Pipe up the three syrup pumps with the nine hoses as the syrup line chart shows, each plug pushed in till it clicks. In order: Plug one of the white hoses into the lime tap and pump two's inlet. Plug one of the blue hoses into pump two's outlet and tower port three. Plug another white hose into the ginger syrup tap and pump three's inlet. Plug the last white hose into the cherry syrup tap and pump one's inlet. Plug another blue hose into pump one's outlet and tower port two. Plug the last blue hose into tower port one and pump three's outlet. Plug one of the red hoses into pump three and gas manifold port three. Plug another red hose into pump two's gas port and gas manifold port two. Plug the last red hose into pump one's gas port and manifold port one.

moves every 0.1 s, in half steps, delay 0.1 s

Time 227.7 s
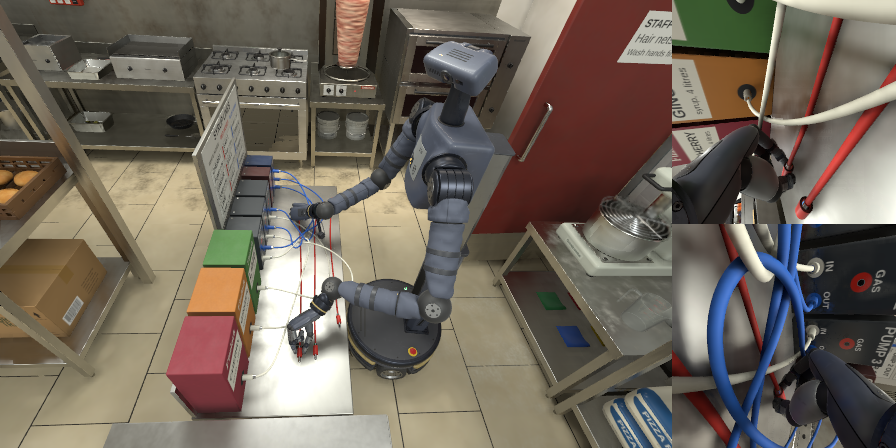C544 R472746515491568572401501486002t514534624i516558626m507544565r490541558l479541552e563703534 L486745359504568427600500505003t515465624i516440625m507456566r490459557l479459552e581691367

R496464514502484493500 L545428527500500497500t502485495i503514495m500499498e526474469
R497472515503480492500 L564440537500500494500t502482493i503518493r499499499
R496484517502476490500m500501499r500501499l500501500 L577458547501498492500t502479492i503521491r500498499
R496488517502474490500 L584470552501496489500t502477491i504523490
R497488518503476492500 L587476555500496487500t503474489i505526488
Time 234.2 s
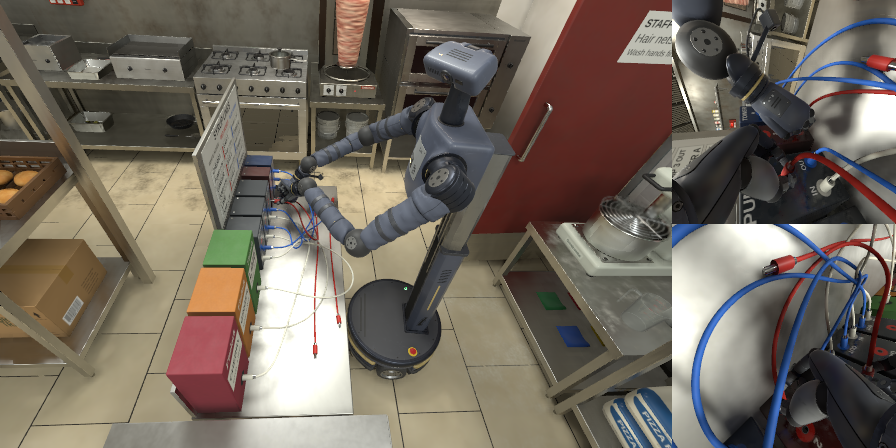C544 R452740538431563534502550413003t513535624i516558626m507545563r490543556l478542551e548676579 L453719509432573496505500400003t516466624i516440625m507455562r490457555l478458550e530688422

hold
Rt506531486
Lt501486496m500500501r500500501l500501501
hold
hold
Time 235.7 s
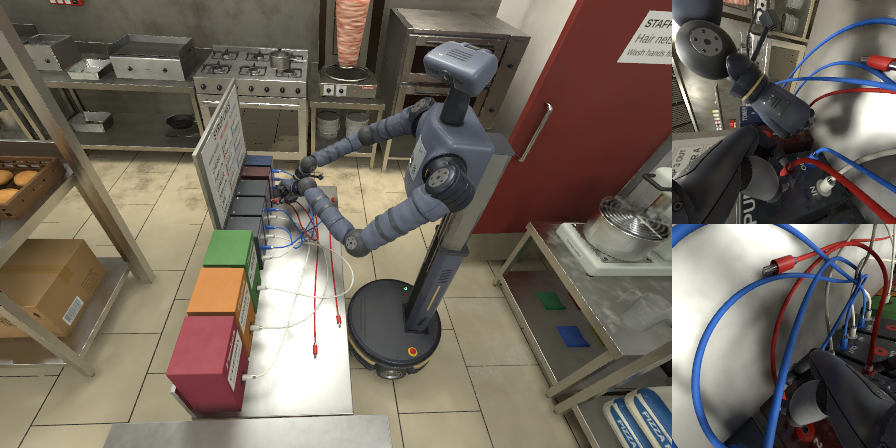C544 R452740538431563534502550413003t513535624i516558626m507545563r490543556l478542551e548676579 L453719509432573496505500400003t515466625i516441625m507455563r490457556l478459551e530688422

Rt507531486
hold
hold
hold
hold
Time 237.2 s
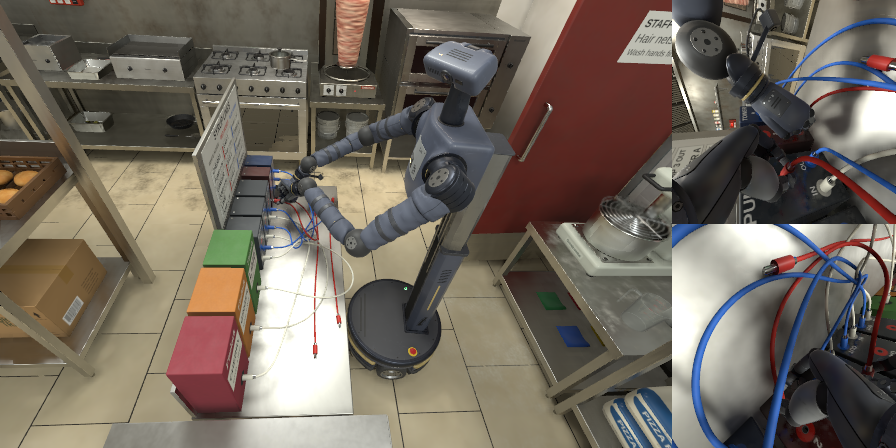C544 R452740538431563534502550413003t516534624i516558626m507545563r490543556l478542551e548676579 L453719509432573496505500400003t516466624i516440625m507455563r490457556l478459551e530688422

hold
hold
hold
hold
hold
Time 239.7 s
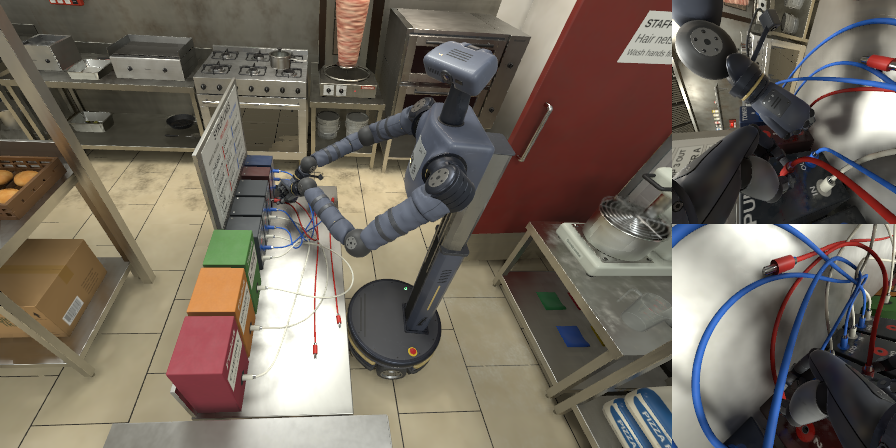C544 R452740538431563534502550413003t514535624i516558626m507545563r490543556l478542551e548676579 L453719509432573496505500400003t516466624i516440625m507455563r490457556l478459551e530688422

hold
hold
L497502497500500494500
L493504495501500489500
L492502497501500489500
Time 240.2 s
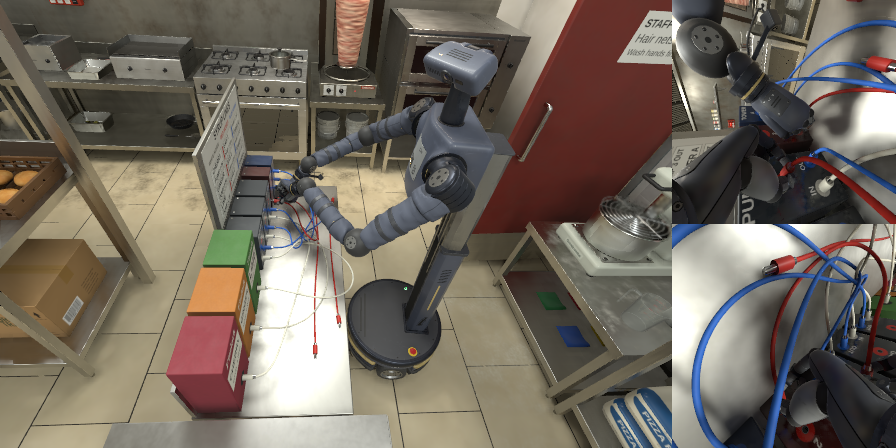C544 R452740538431563534502550413003t514535624i516558626m507545563r490543556l478542551e548676579 L453720509434575496505500400003t516466624i516440625m507455563r490457556l478459551e530687422

L493500498t502485495i502515495
L492500499t502487496i502513496
L490500498i502513495
L492498499t502487496
L490498501
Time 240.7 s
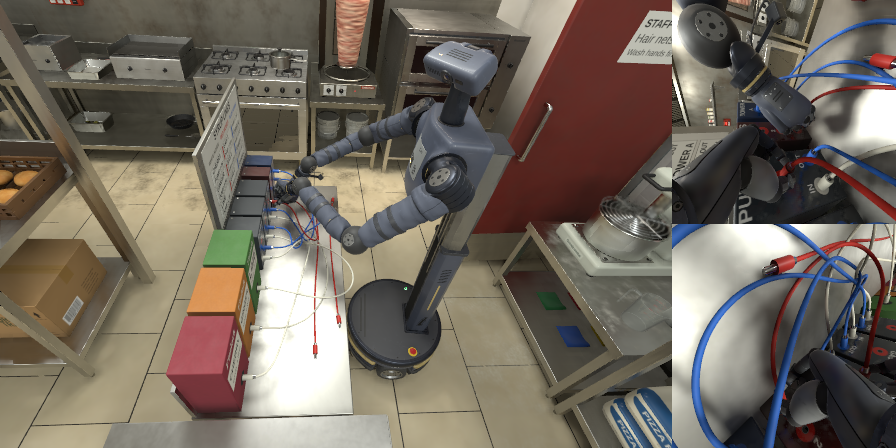C544 R452740538431563534502550413003t513535624i516558626m507545563r490543556l478542551e548676579 L450720509437578497505500400003t515466624i516440625m507455563r490457556l478459551e527685423

Rt506531486 L493498504
L495496504t501485495i502514495
Lt500481493i502516494
Lt500478491i503519492
Lt501476490i504522491
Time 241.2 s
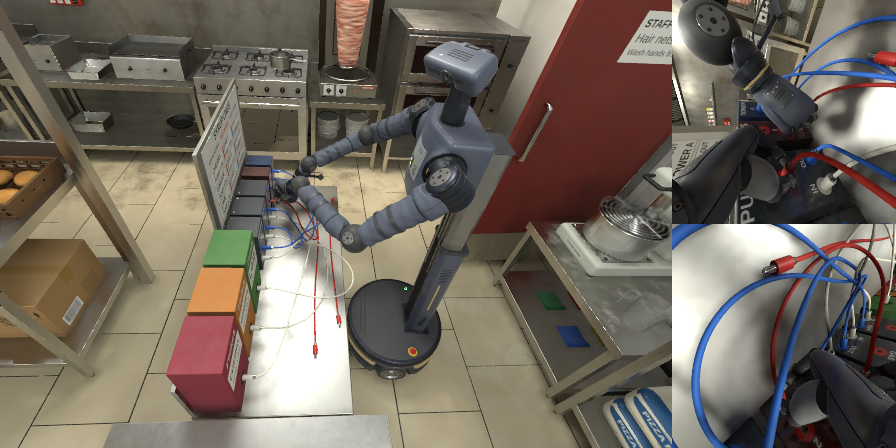C544 R452740538430563534502550413003t514535624i516558626m507545563r490543556l478542551e548676579 L449720509437578496505500400003t517466624i516441625m507455563r490457556l478459551e527684424

Lt501473489i505525489
Lt501471487i505528487
L494500500t502464482i507534481
L490500498501502502500t503462480i508535480
L486498496501504502500t503461479i507536479
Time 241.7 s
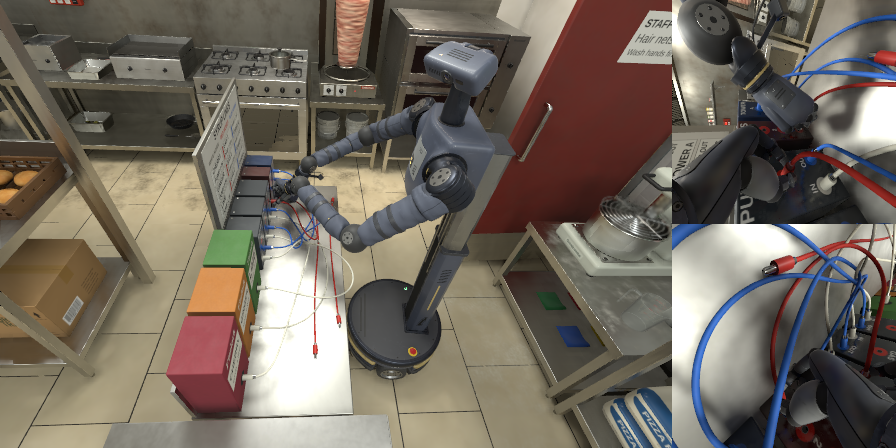C544 R452740538430563534502550413003t514535624i516558626m507545563r490543556l478542551e548676579 L449720509437578497505500400002t517465624i516441625m507455563r490457556l478459551e526684424

L482498494498504501500
L481498493498506501500
L479498491501506502500
L477498491501506502500
L474498488498506501500
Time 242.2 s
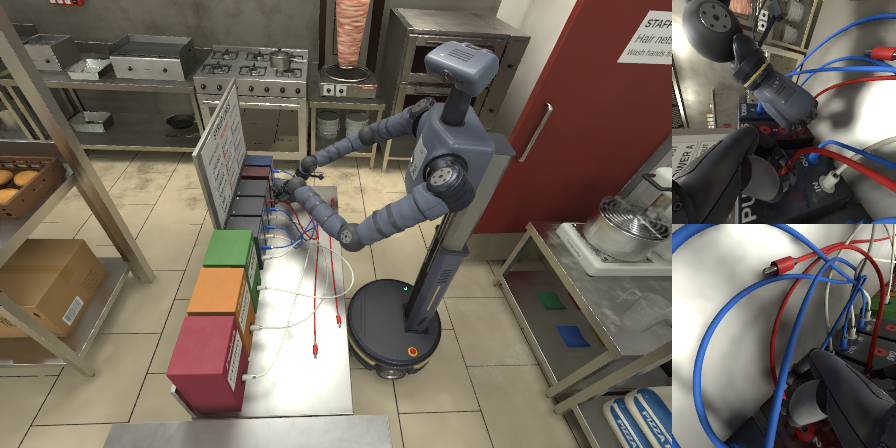C544 R452740538430563534502550413003t514535624i516558626m507545563r490543556l478542551e548676579 L447719509437578501499500400001t519464624i516441625m507455563r490457556l478459551e525682423

L471498488498504501500t500463480i507537478
L470498486500504503500t501462479
L469500485
L469500485500500503500
L470500486500500503500
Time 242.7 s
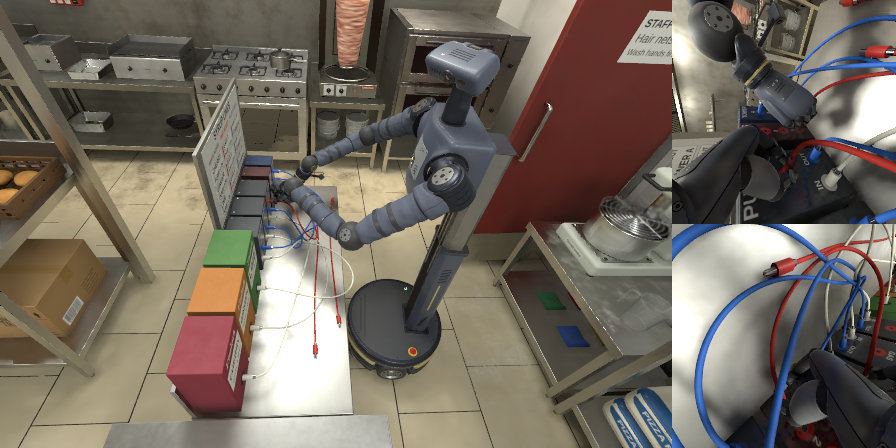C544 R453739538430563534502549413003t514535624i516558626m507545563r490543556l478542551e548676579 L446719508438578504494500400000t522462623i517439625m507455563r490457556l478459551e523680422

R494504500
L481502493500492503500t498466481
L493504501500482503500
L498506504500482503500
L496504501498490501500
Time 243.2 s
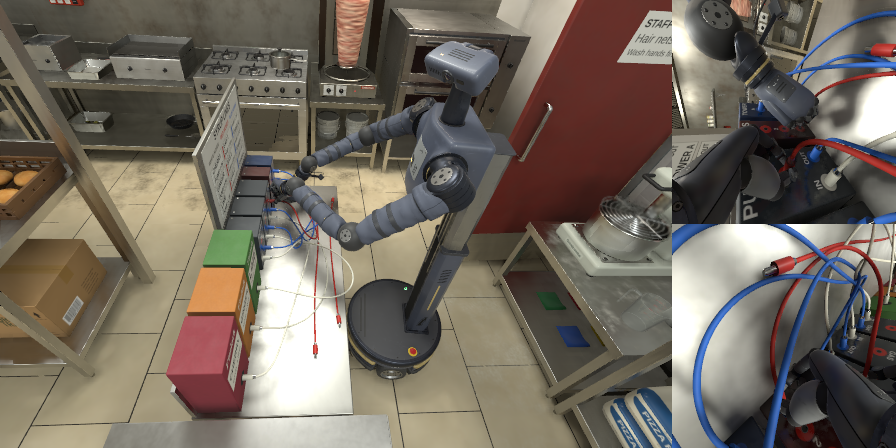C544 R452740538430563534502550413003t514535624i516558626m507545563r490543556l478542551e548676579 L447719509437578500500500400000t523461623i516438625m507455563r490457556l478459551e524681423

hold
Rt507531486 L494502500
R498500501
Lt499477490i504525490
L497502500t500496499i501505499
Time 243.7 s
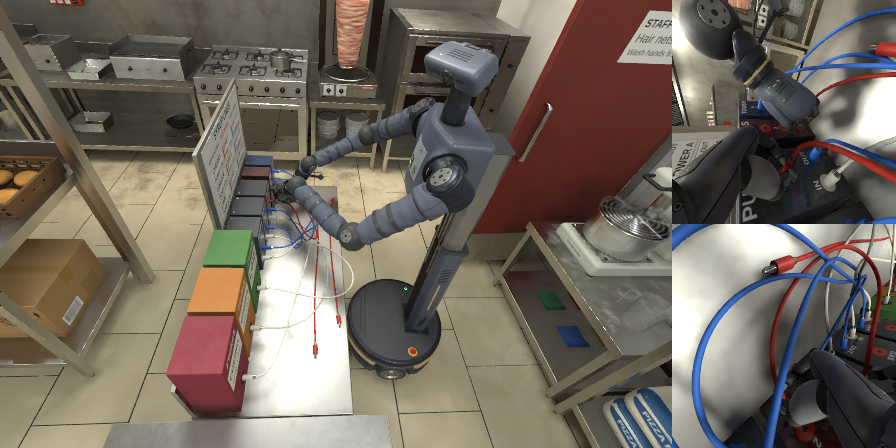C544 R452740538430563534502550413003t516534624i516558626m507545563r490543556l478542551e548676579 L447719509437578498502500400000t522462623i516438625m507455563r490457556l478459551e525682424

L499502498t500501500i500499500
R499502498 L500502497500498500500t500502499i500497500
L503502497t500502499i500496500
Rt503532486 L506502500t500502500i500496500
L507500502500500503500t500502500i500498500
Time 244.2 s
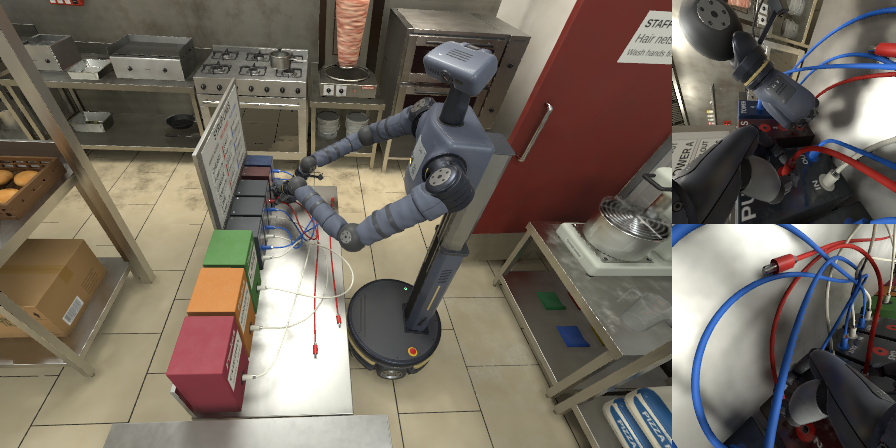C544 R452740538431563534502550413003t517534624i516558626m507545563r490543556l478542551e548676579 L447720509437577498503500400006t522466623i516435625m507455563r490457556l478459551e525683424

L507502502499500508500i500501500
L506504500500500513500
L504504502500500513500
L504502502501500510500t500499500
L503500503500500506500
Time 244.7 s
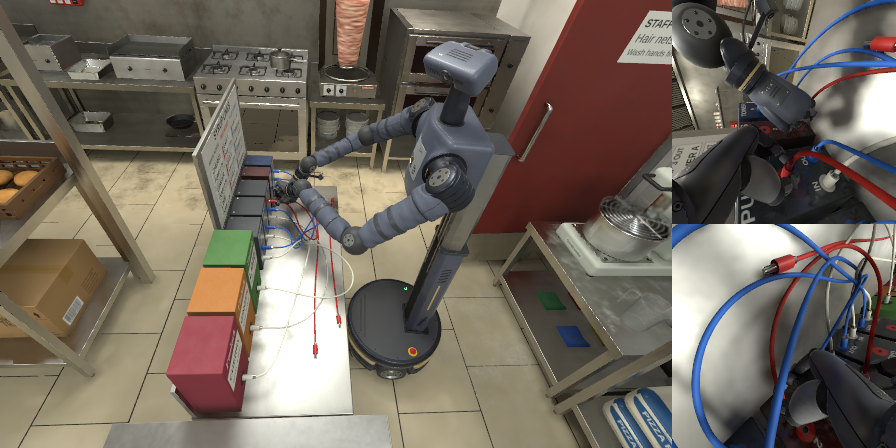C544 R452740538431563534502550413003t516534625i516558626m507545563r490543556l478542551e548676579 L448720509430572498503500400008t522468623i516435625m507455563r490457556l478459551e528685423

hold
hold
L500500500t500498499
Rt502531486 Lt493503501i499503500m499502512r500503510l501502509
Li500505500
